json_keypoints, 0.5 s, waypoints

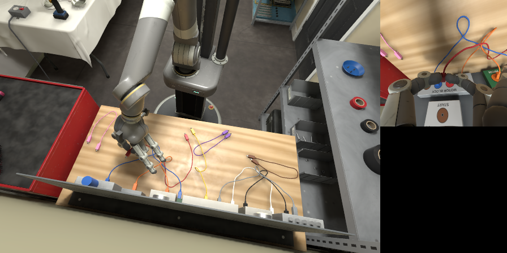R 583 -56 970, 35 -10 -93, 21 98 -3, 6, tips 0 -16 157, 30 127 155, 0 14 160, -30 125 156. Base. Camera 760 216 1666, -45 -11 -89, -30 95 3
{"arm": {"points": [541.4, -43.9, 1082.2, 580.7, -68.4, 970.7, 586.0, -43.1, 970.1], "thumb": [0.0, -15.7, 157.3], "index": [30.3, 126.9, 154.8], "middle": [0.0, 13.5, 159.8], "ring": [-30.3, 125.3, 156.5]}, "base": [0.0, 0.0, 0.000]}

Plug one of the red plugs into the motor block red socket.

{"arm": {"points": [584.6, -67.0, 1035.0, 644.9, -73.1, 930.9, 641.8, -53.3, 929.9], "thumb": [0.0, 5.3, 143.0], "index": [30.3, 126.6, 155.1], "middle": [0.0, -19.8, 135.1], "ring": [-30.3, 126.1, 155.9]}, "base": [0.1, 0.0, 0.000]}
